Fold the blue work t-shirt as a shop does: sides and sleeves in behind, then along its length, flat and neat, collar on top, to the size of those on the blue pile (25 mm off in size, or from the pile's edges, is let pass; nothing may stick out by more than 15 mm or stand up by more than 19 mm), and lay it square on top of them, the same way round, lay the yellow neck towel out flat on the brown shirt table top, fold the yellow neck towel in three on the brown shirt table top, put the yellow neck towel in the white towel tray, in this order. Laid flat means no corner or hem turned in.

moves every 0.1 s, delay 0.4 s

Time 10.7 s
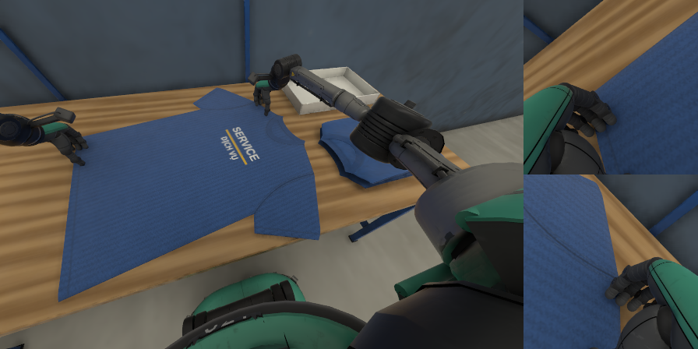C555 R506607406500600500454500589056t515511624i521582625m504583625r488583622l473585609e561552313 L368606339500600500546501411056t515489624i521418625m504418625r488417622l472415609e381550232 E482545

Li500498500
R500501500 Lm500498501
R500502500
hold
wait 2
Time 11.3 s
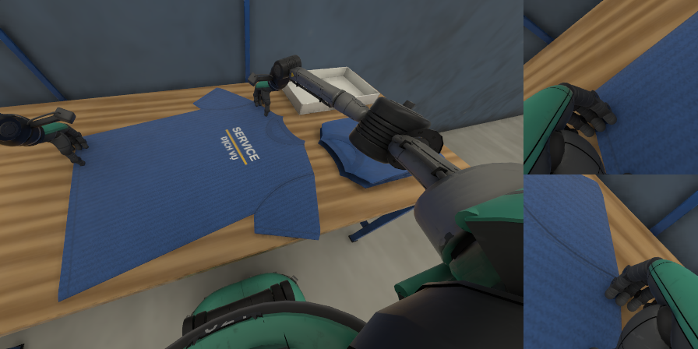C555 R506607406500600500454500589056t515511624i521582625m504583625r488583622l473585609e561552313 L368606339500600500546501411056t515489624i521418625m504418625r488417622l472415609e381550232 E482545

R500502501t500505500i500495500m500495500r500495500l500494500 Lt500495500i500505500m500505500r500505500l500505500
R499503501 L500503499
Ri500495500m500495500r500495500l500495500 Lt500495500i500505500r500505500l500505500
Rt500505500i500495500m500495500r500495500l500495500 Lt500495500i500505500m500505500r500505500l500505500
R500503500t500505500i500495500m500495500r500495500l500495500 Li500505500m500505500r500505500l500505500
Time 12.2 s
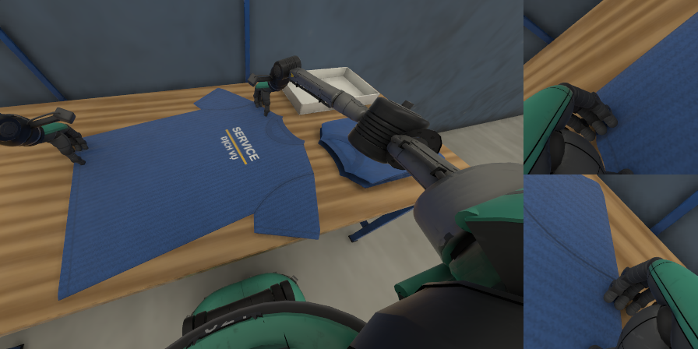C555 R506608407500600500454500589046t515514624i521575626m504575625r488575622l473576609e560552313 L368606339500600500546500411045t515484624i521424625m504424625r488425622l472424609e381550232 E482545

Rt500506500i500494500m500495500r500495500l500495500 Lt500495500i500505500m500505500r500505500l500505500
Rt500506500i500494500m500495500r500495500l500495500 Lt500494500i500505500m500505500r500505500l500505500
Rt500506500i500494500m500495500r500495500l500495500 Li500505500m500505500r500505500l500505500
Rt500507500i500494500m500495500r500495500l500495500 Lt500494500i500505500m500505500r500505500l500505500
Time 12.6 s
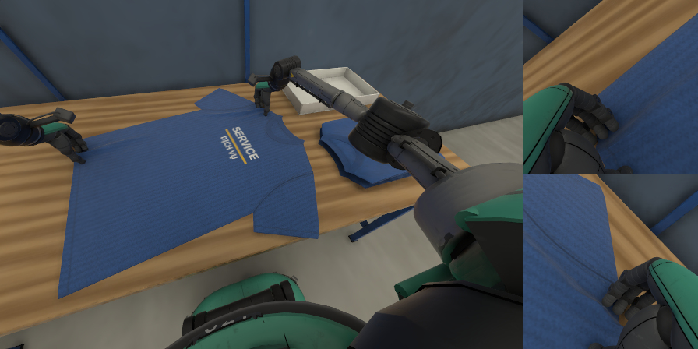C555 R506608407500600500454500589038t515516624i521569626m504569625r488569622l472570609e560552313 L368606339500600500546500411036t515481625i521429625m504430625r488431622l472430609e381550232 E482545

Rt500507500i500493500m500495500r500495500l500495500 Lt500493500i500505500m500505500r500505500l500505500
Rt500508500i500493500m500495500r500495500l500495500 Lt500493499i500505500m500505500r500505500l500505500
Rt500508499i500493499m500495500r500494500l500495500 Lt500493499i500505500m500505500r500505500l500505500
Rt500508499i500492499m500495500r500494500l500495500 Lt500493499i500505500m500505500r500505500l500505500
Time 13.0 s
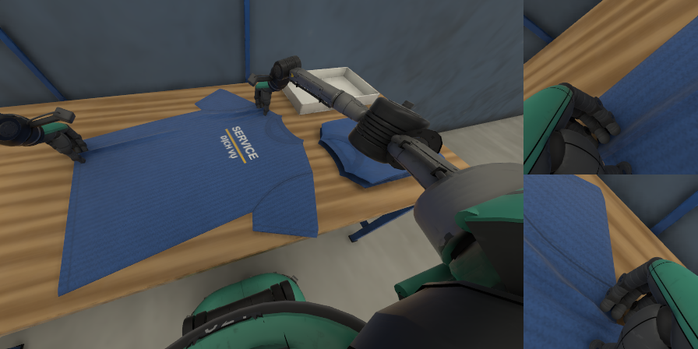C555 R506608407500600500454500589028t515520625i521563626m504562625r488563622l472563609e560552313 L368606339500600500546500411026t515477625i521434625m504436625r488437622l472436609e381550232 E482545

Rt500508499i500493499m500495500r500494500l500495500 Li500505500m500505500r500505500l500505500
Ri500494500m500495500r500494500l500495500 Lt500495500i500505500m500505500r500505500l500505500
Rt500506500i500494499m500495500r500494500l501495500 Lt500495500i500506500m500505500r500506500l500506500
Rt500507500i500494499m500495500r500495500l501495500 Lt500495500i500506500m500505500r500506500l501506500
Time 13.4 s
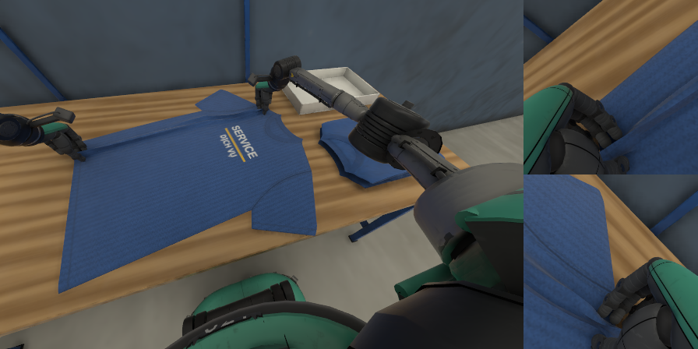C555 R506608407500600500454500589014t515527625i521555626m504556625r488556622l472557609e560552313 L368606339500600500546500411014t515470624i521440626m504442625r488443622l472442609e381550232 E482545

Rt500503500m500494500 L500504500t500494500i500506500m500505500r500505500
Rt502517496i499492497m500496498 Lt500493500i500507499m500506500
Rt504533487i497483492m501491495 Lt500492498i500505499m500502499
Rt506546476i496476487m501488492 Lt502474490i499514494m500507496
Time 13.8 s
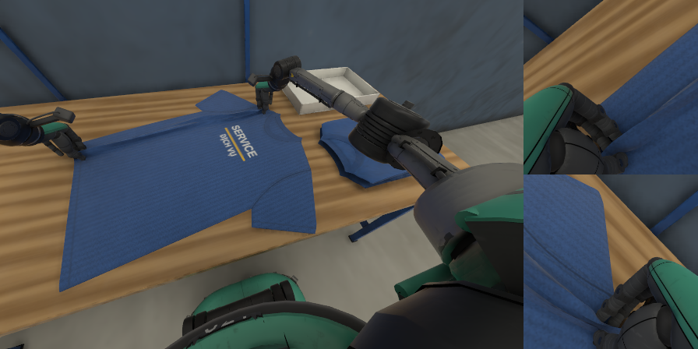C555 R506608407500600500454500589006t514530625i522550626m504551626r488549622l472551609e560552313 L368606339500600500546500411005t515467625i521446626m504447626r488450622l472449609e381550232 E482545

Rt506545475i496475486m501487492 Lt505459479i497522489m501512493
Rr500499499 Lt506453474i496526487m501515493
Rt506544476 Li495525487
Rm501486492
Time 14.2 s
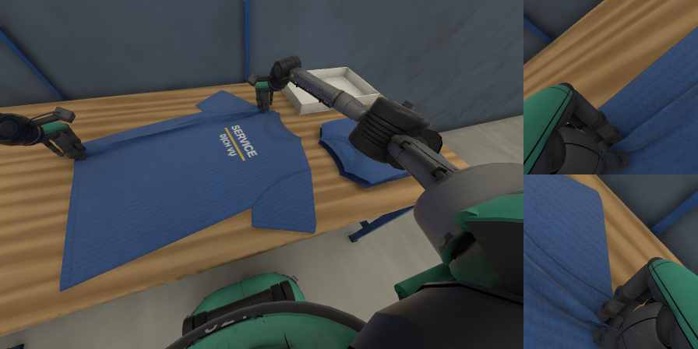C555 R506608407500600500454500589002t515532625i522549625m505550626r487548622l473549609e560552313 L368606339500600500546500411001t515466625i522449626m504449626r488453622l473451609e381550232 E482545

Rt507544476 Lm500514492
Li496526486
Lm500515492
Lt506453473
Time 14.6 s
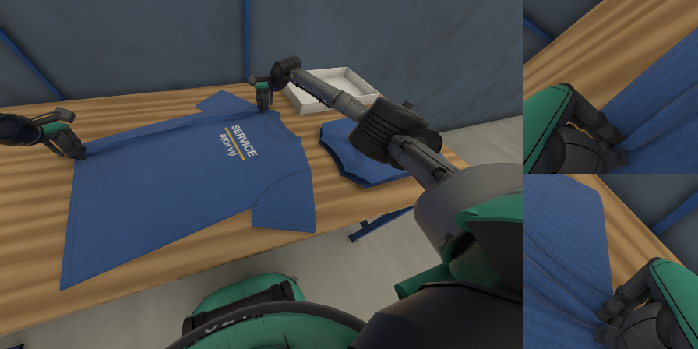C555 R506608407500600500454500589002t514533625i521550625m504550626r487549622l473549609e560552313 L368606339500600500546500411000t516465625i522449626m506450626r488453622l473451609e381550232 E482545

hold
hold
Li496527486
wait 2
R501497500 L499499499
R501491499 L499492499
R501482499 L499483499
R502474498 L499475499e497489498
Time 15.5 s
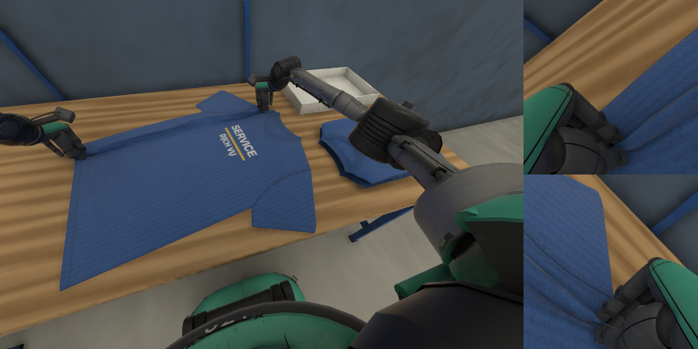C555 R506608407500600500454500589002t514533625i521550625m503550626r487549622l473549609e560552313 L369606339500600500546500411000t515465625i522449626m503450626r488453622l473451609e381550232 E482545

R503469496501501501500 L500469499501501501500
R503468495502502501500 L500467500502502501500
R503467495503502501500 L500467501503502501500
R503467495503502501500 L499467501503502501500
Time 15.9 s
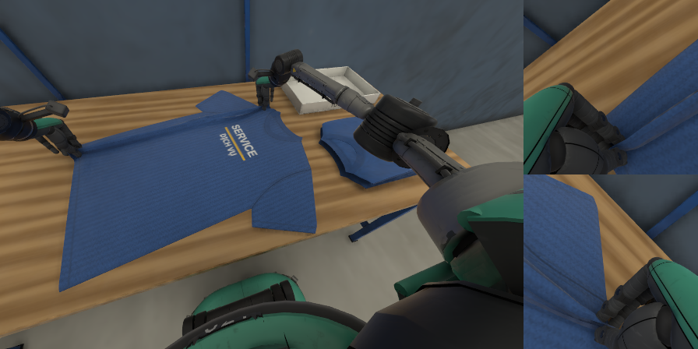C555 R507601406500600500454500589002t514533625i521550625m503550626r487549622l473549609e563550313 L368599338500600500546500411000t515464625i522449626m503450626r488453622l473451609e381548231 E482545

R503467494503502502500 L499467501503502502500
R504466494503502502500 L499466503504502502500
R504467494503502502500m502485492 L499467503504502501500
R504468494503502502500 L498468504503502501500
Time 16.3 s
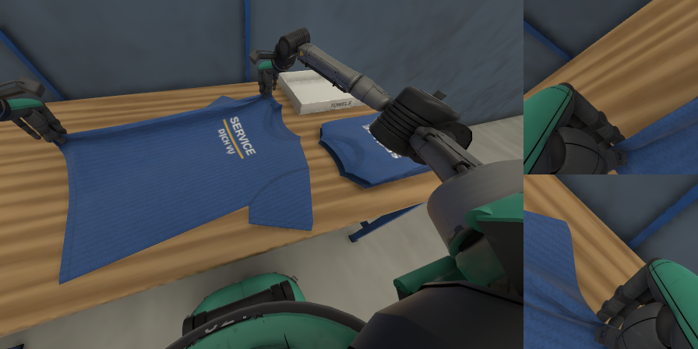C555 R508587404498600504457496590002t514533625i521550625m503550626r487549622l473549609e570546312 L368586339498600504543504410000t515464625i522449626m503450626r488453622l473451609e379544230 E482545

R504470493503502501500 L498470504503502502500
R504473493503501501500 L499473504503502501500e500491504
R503479495502501501500 L499479503502502501500e500492502
R502485497501501501500 L499485503
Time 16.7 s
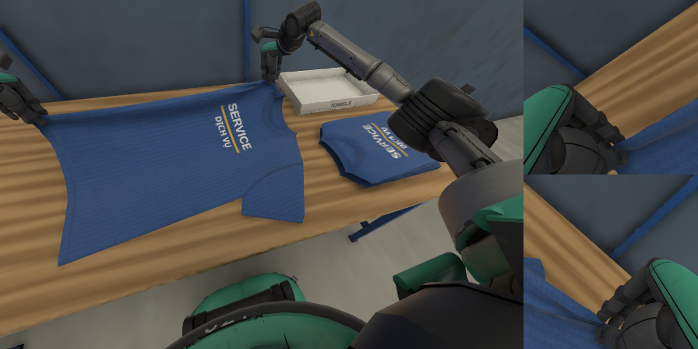C555 R509573402496599509460490591002t514533625i521550625m504550626r487549622l473549609e576542312 L368571340496600509540510409000t515464625i522449626m503450626r488453622l473451609e379541230 E482545

R501493498 L500493502
L500497501501500500500
hold
hold
